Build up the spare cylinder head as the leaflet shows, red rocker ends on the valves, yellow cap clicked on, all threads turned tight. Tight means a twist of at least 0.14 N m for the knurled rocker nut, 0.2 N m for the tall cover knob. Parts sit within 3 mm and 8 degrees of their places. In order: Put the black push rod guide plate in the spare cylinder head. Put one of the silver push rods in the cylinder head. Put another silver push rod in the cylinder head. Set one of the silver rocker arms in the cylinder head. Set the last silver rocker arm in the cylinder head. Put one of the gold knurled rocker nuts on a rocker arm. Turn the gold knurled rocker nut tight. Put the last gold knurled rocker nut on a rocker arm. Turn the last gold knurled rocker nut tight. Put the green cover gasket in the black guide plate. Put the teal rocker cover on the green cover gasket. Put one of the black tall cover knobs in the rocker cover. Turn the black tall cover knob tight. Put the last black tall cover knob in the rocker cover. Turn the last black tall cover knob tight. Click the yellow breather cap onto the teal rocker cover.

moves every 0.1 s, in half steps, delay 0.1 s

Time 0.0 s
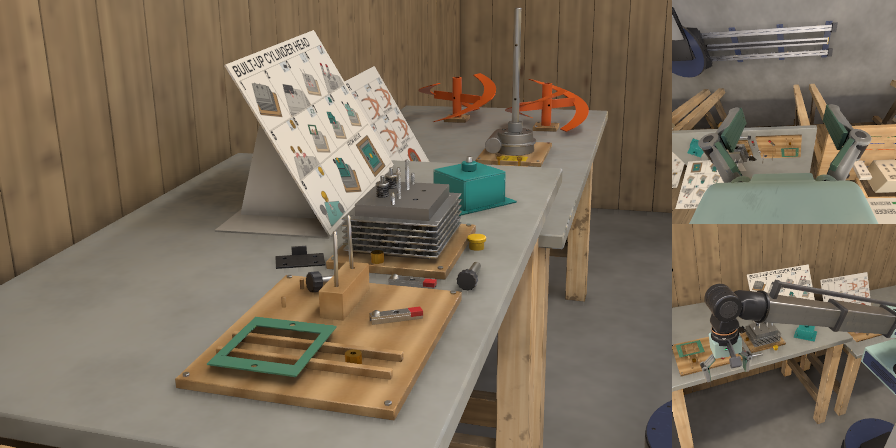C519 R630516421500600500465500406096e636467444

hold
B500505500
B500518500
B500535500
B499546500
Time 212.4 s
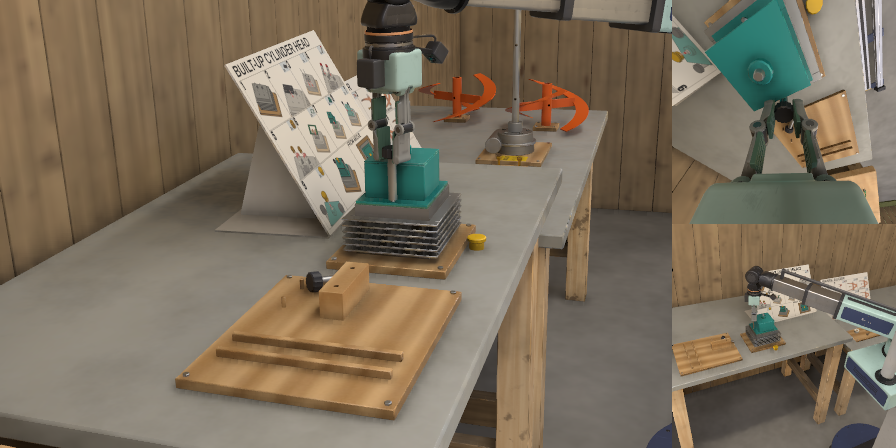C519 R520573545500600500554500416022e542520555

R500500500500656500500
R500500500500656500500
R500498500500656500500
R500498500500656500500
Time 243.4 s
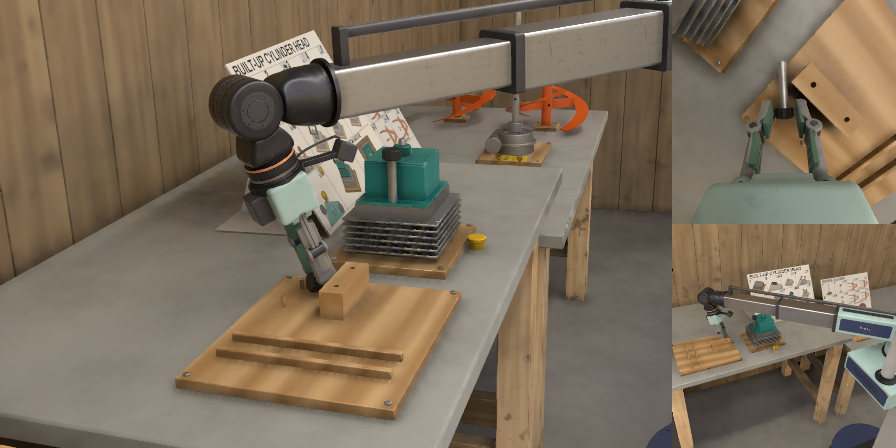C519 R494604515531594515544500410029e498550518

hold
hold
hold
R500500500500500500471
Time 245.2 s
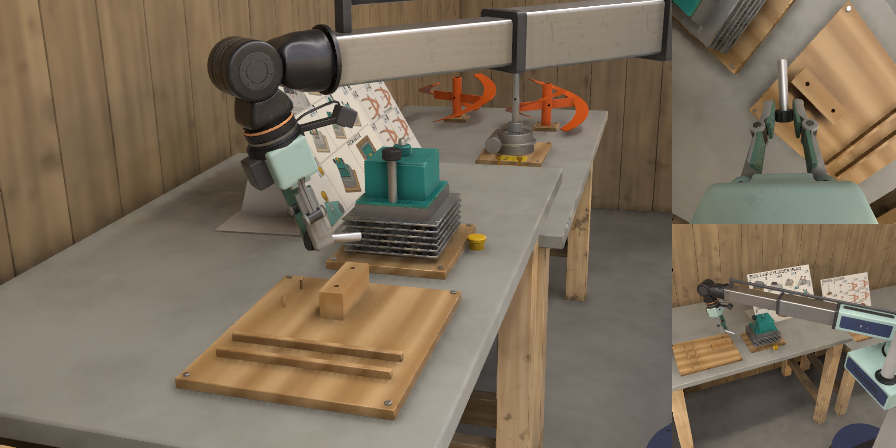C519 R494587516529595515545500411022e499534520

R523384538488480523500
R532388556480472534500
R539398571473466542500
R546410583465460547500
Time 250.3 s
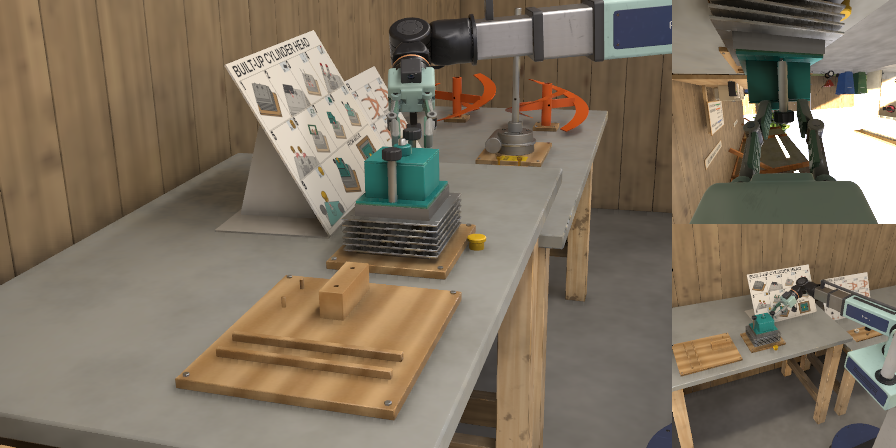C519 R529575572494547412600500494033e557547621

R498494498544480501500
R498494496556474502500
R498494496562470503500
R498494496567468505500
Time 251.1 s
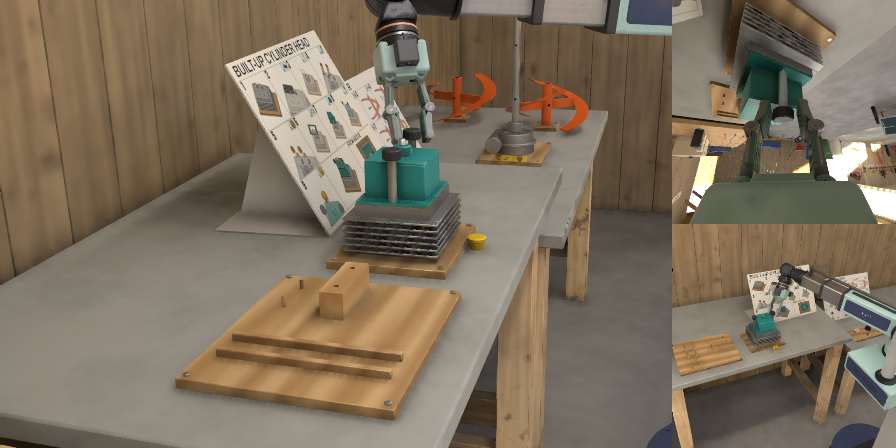C519 R529573571510590458597501523033e548525598

R500496494563470517500
R502496494558472518500
R502498496547476516500
R500498496535482513500
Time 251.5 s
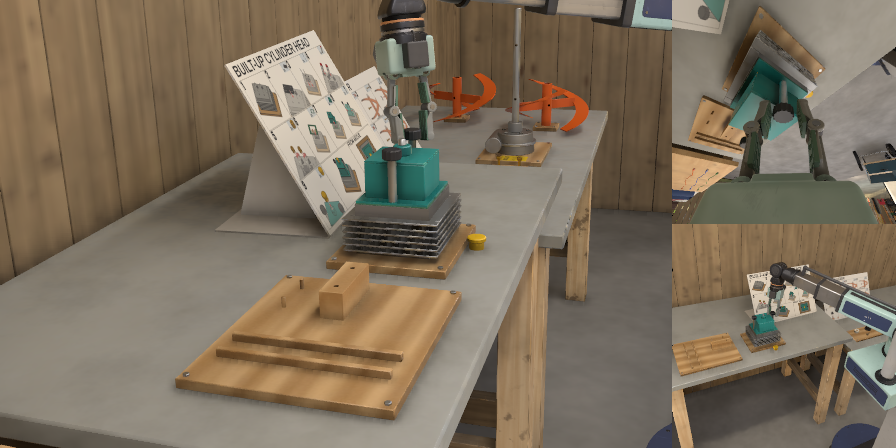C519 R529573570504599489592500538033e550520582

R500498498523488510467
hold
R500500500506498504500
hold
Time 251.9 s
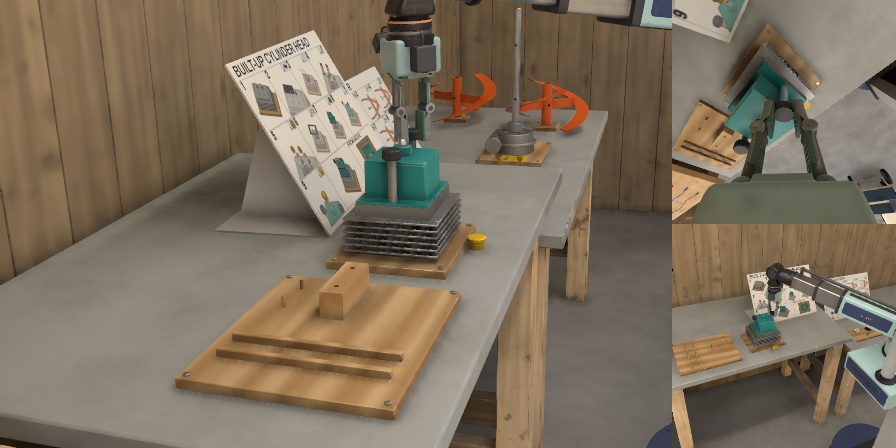C519 R529573570500600499590500543022e552520577

hold
hold
R502502500500516500500
R502502500500538500500
R502502500500574500500
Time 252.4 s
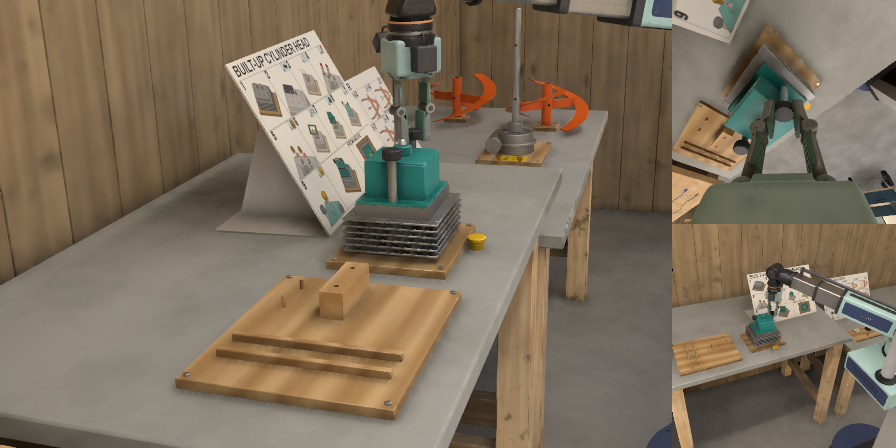C519 R529573570500600500592500539022e552520577

R502502500502606500500
R502502500502628500500
R502500500500640500500
R502500502500644500500
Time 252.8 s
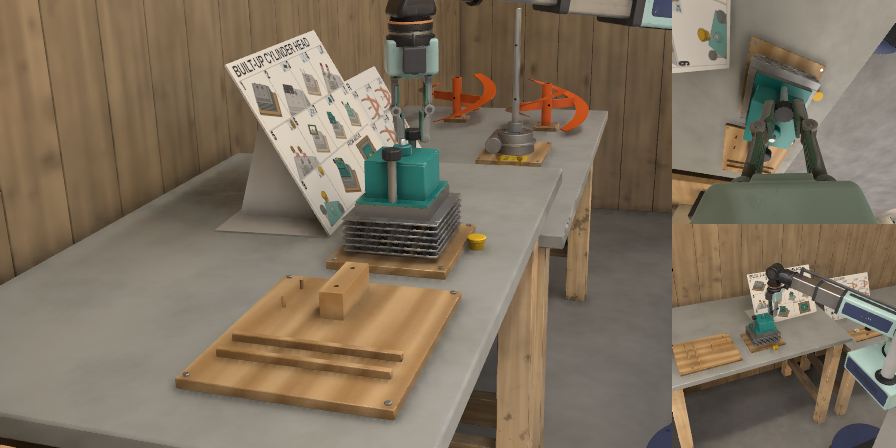C519 R529573570500600500599500486022e552520577

R502500502500646500500
R502500500500646498500
R502500500500646498500
R502500500500646498500
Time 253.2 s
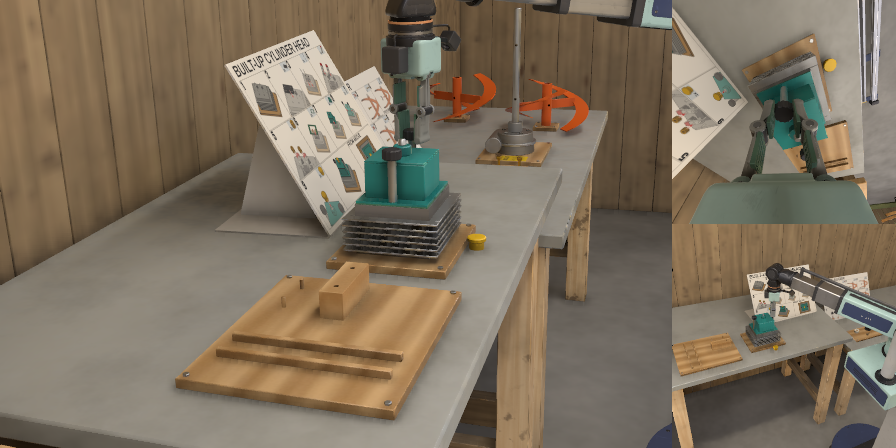C519 R529573570500600500561500421022e552520577

R502500500500646500500
R502500500500646500500
R502500500500646500500
R502500500500646500500
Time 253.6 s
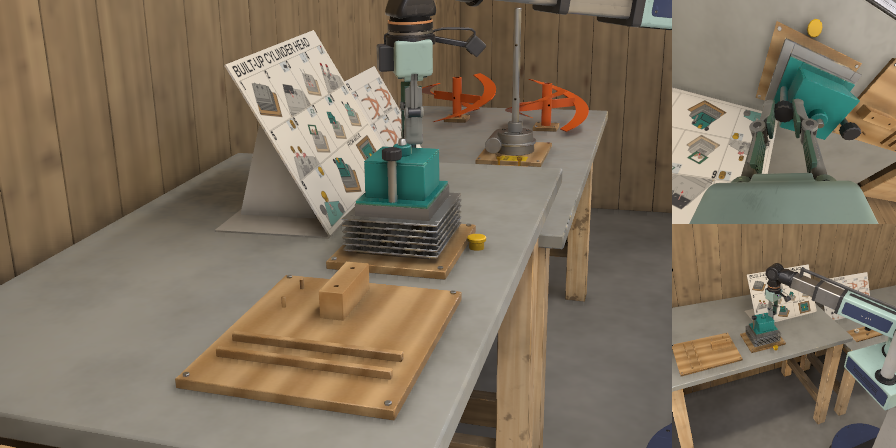C519 R529573570500600500487500401022e552520577

R502500500500646498500
R502500500500646500500
R502500500500646500500
R502500500500646500500
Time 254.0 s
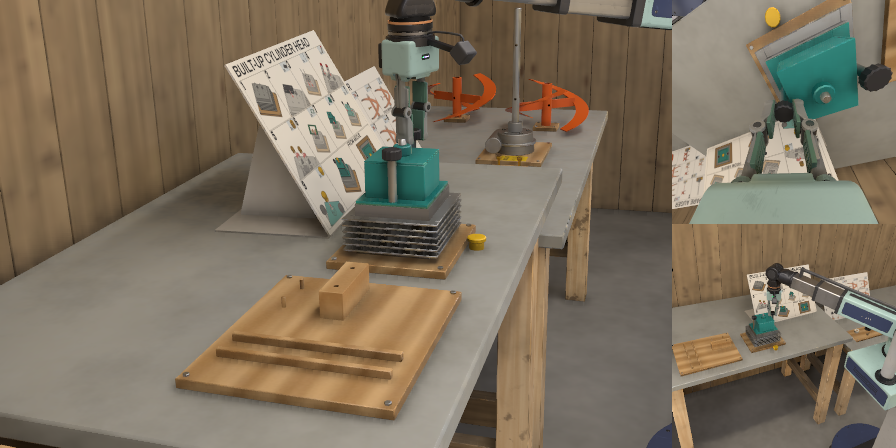C519 R529573570500600500421500439022e552520577

R502500500500646500500
R502500500500646500500
R502500500500644500500
R502500500500644500500
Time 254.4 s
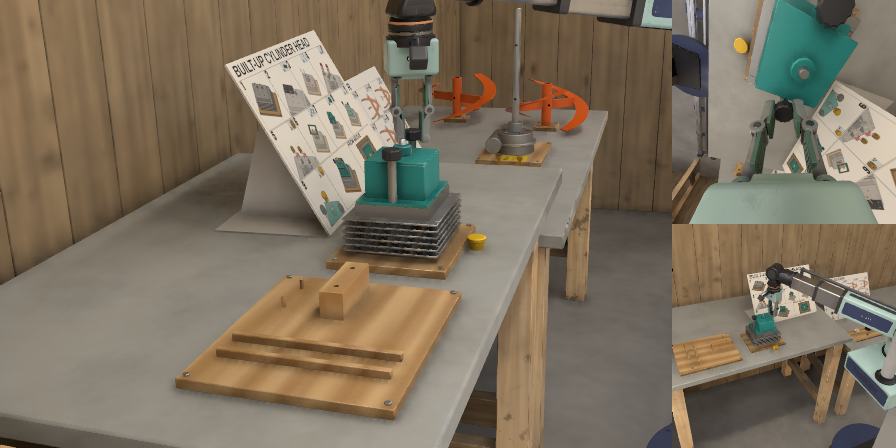C519 R529573570500600500400500503022e552520577

R502500500500642500500
R502500500500624500500
R502500500500600500510
R500500500500564500509
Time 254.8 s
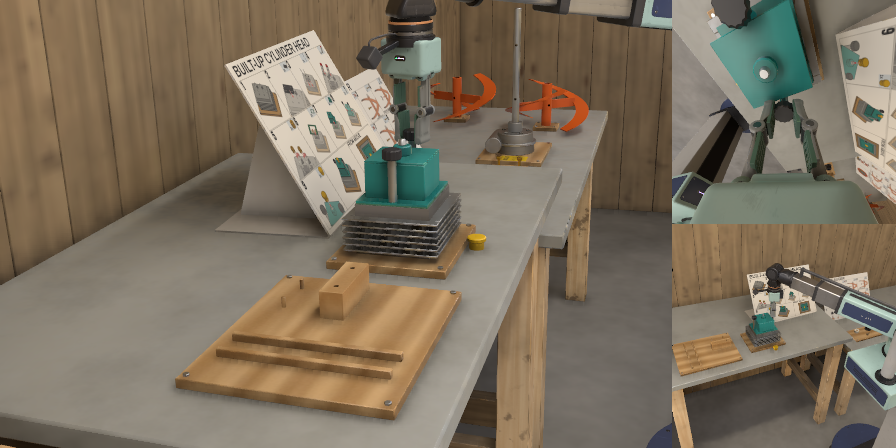C519 R529573570500600500434500575022e552520577

hold
hold
R500500500500502500500
R500500500500486500500
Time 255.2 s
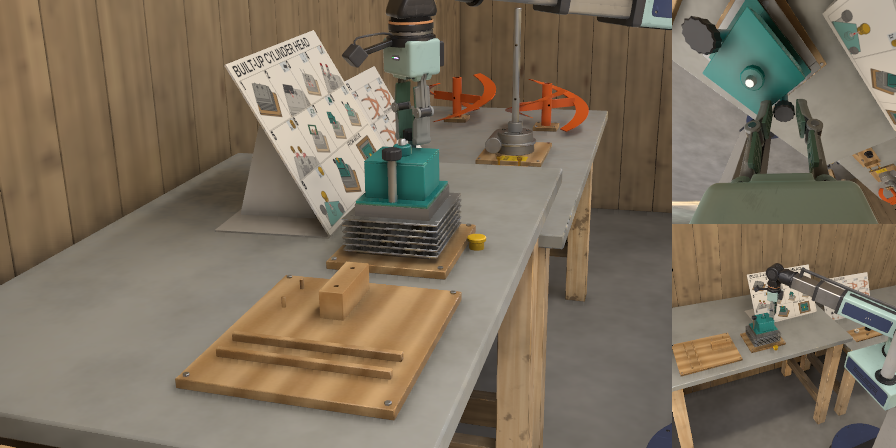C519 R529573570500600500451500587031e552520577

R500502500500464500500
R500502500500426500500
R500502500500390500500
R500500500500364500500
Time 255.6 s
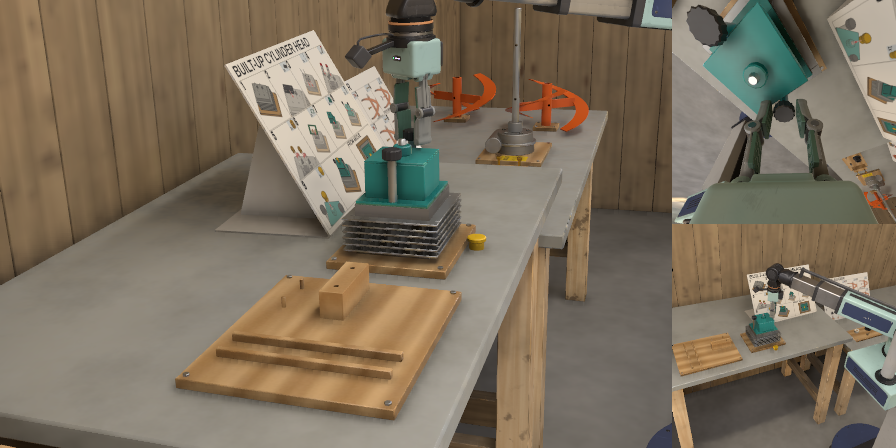C519 R529573570500600500432500573031e552520577

R500500500500352500500
R500500500500346500500
R500500500500346500500
R500500500500346498500
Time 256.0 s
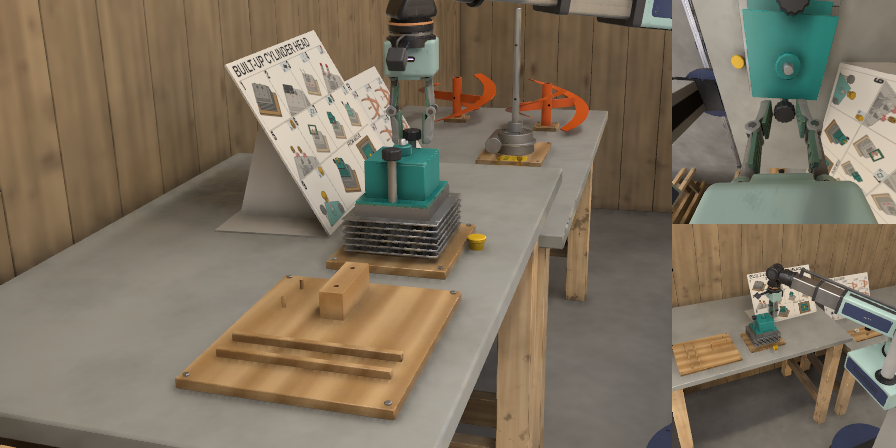C519 R529573570500600500400500504031e552520577

R500500500500346498500
R500500500500344500500
R500500500500344500500
R500500500500344500500
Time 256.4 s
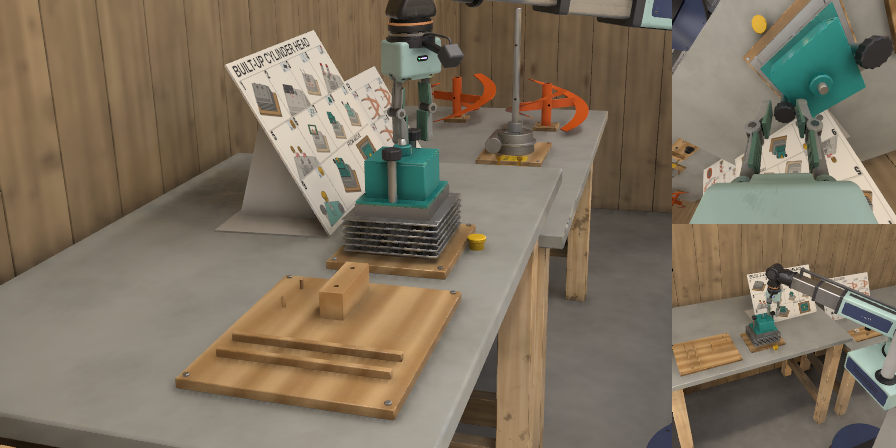C519 R529573570500600500430500429031e552520577

R500500498500344500500
R500500500500344500500
R500500500500346500500
R500500500500346500500
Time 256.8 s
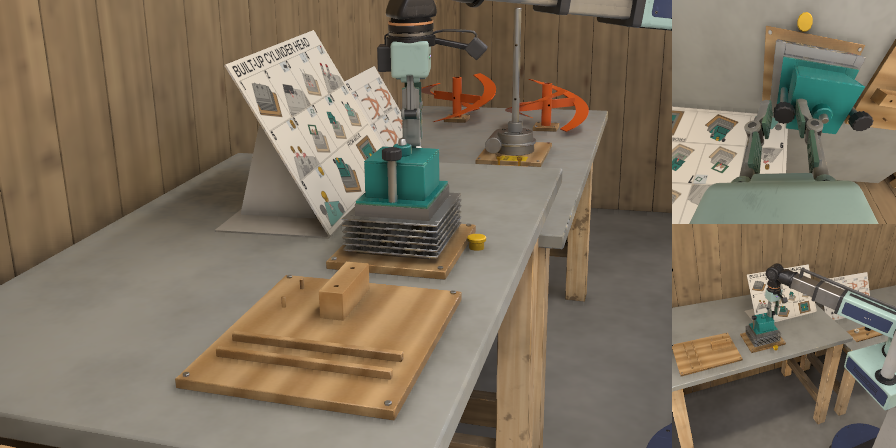C519 R529573570500600500506500400031e552520577

R500500500500346500500
R500500500500344498500
R500500500500344498500
R500500500500344500500
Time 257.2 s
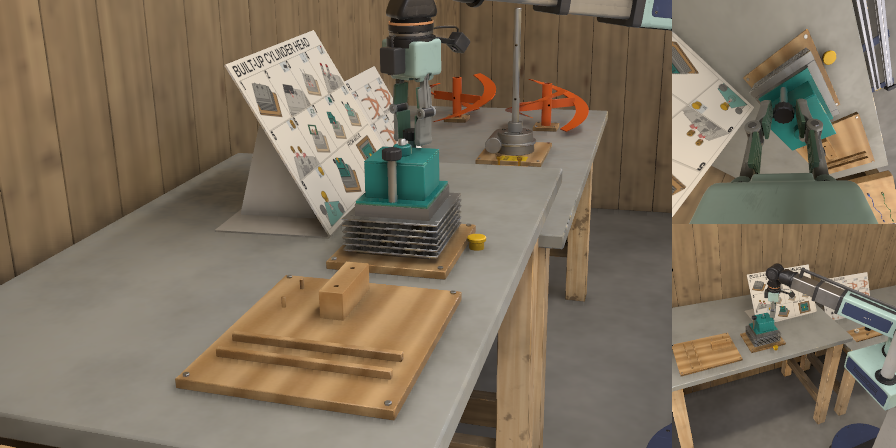C519 R529573570500600500578500437031e552520577

R500500500500344500500
R500500500500346500500
R500500500500346500500
R500500500500346500500
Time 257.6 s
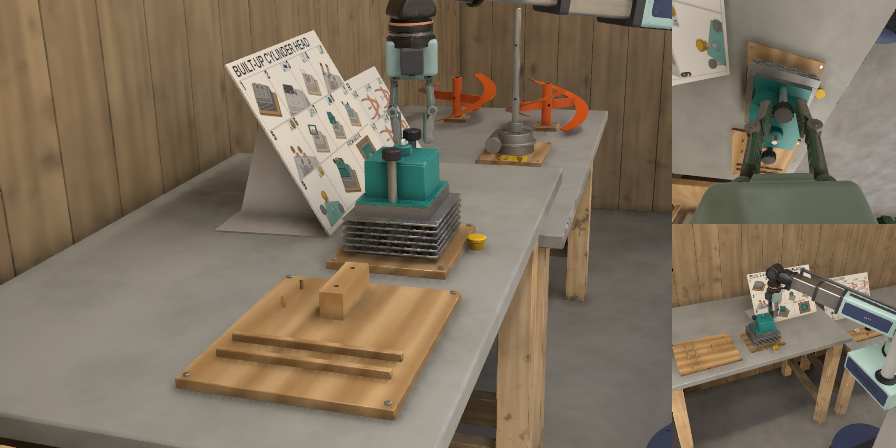C519 R529573570500600500599500515031e552520577

R500500500498344500500
R500500500498344500500
R500500500500348500500
R500500500500368500500
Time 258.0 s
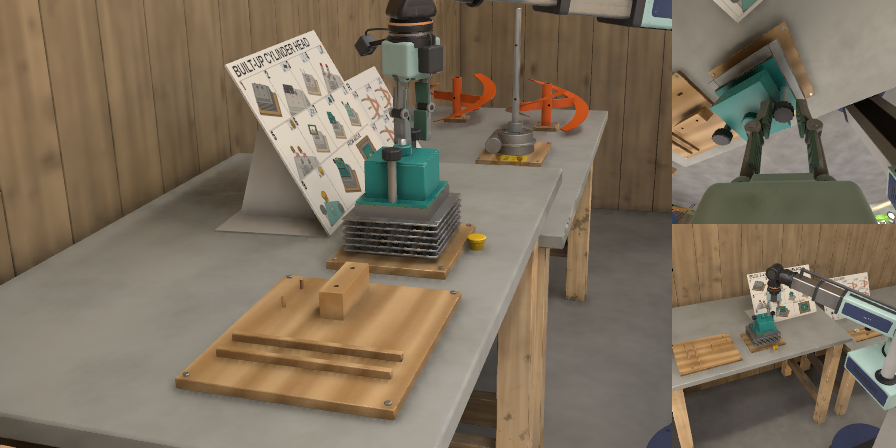C519 R529573570500600500563500577031e552520577

R500500500500394500500
R500500500500432500500
hold
R500500500500484500500
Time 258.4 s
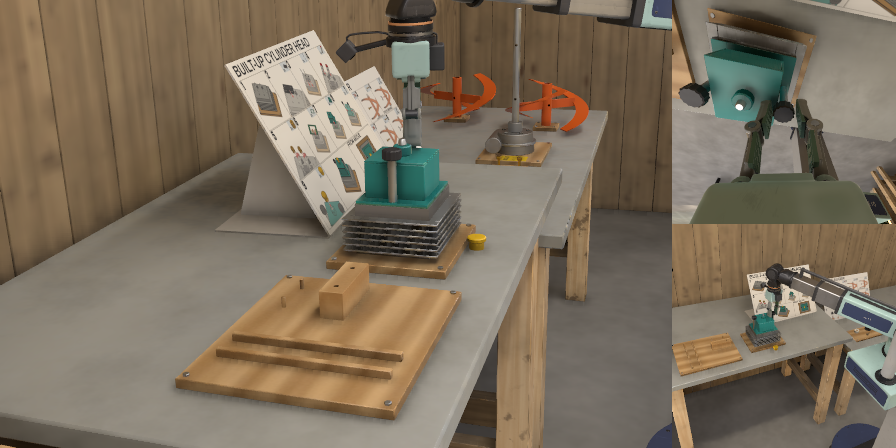C519 R529573570500600500504500600031e552520577

R500500500500494500469
hold
hold
hold
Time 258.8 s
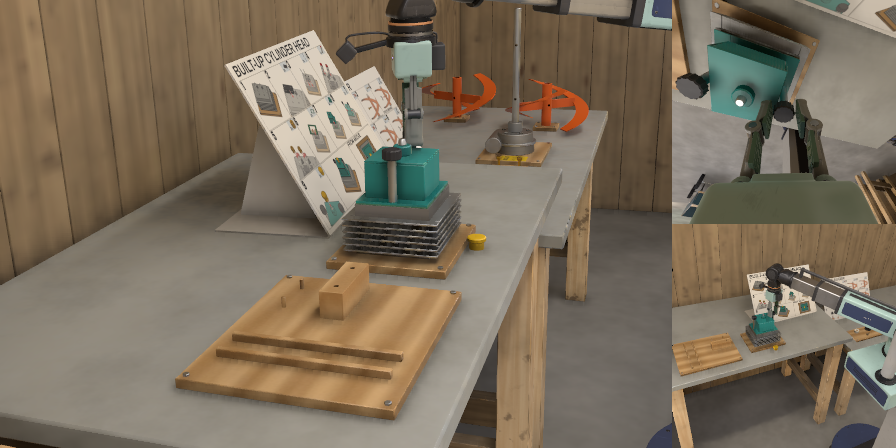C519 R529573570500600500499500600025e552520577

R500500500
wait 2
R500500500500516500500
R500500500500538500500
R500500500500578500500
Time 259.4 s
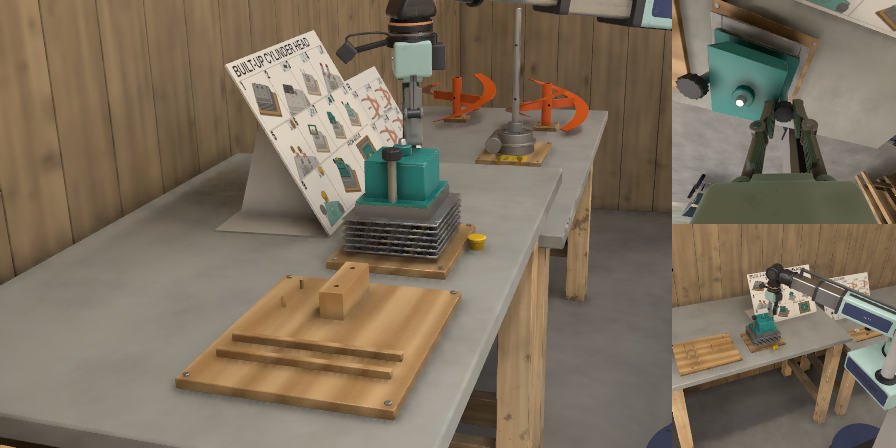C519 R529573570500600500503500600022e552520577

R500500500500612500500
R500500500500636500500
R500500500500648500500
R500500500500652500500
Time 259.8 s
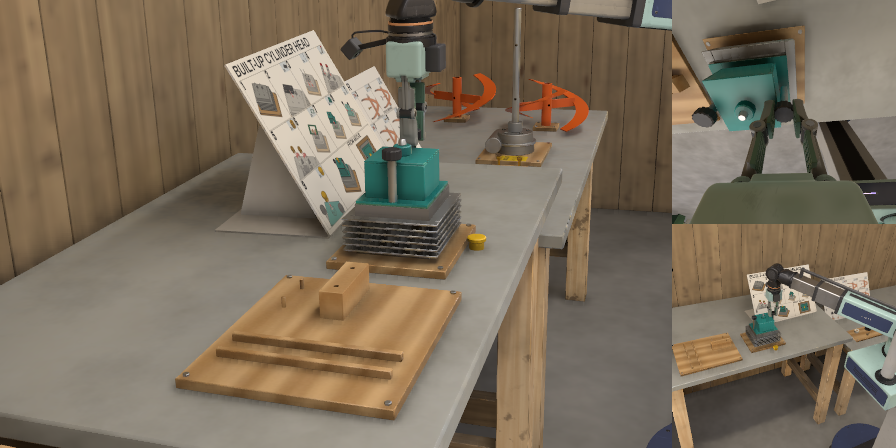C519 R529573570500600500557500582022e552520577

R500500500500654500500
R500500502500654500500
R500500502500656500500
R500500502502656500500
